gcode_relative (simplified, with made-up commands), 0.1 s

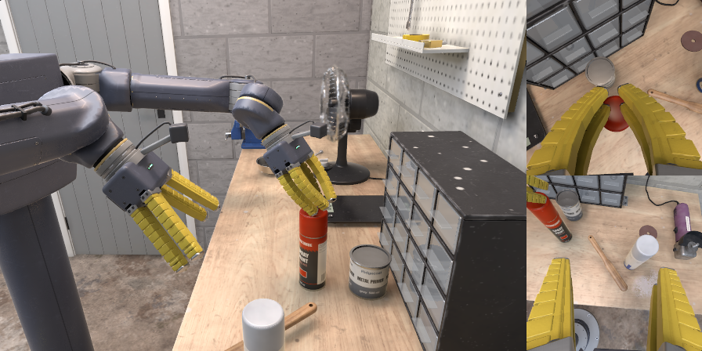R 604 -119 252, 64 21 -74, 32 -95 0, 110. L 730 132 198, 61 -9 -78, -15 -99 0, 13. Camera 878 -536 553, -35 85 -39, 93 37 -3

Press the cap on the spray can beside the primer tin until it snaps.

T2 G91 G1 X0.1 Y0.1 Z-6.0 A0.0 B0.0 C0.0 S0.2
